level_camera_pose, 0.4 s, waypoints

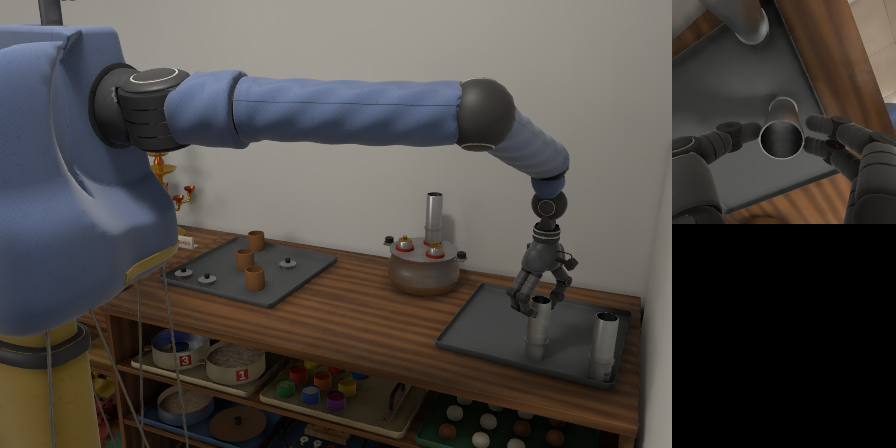R 478 694 1396, 1 100 0, -86 1 -50, 50, tips 0 -38 162, 15 35 161, -15 34 161. Base. Camera 823, 0 32 95, 100 1 0
R620673599501600500414501450050t500500500i500500500m500500500 B500500500

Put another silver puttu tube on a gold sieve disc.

R620674599501600500414501450038t500506497i500492499m500493499
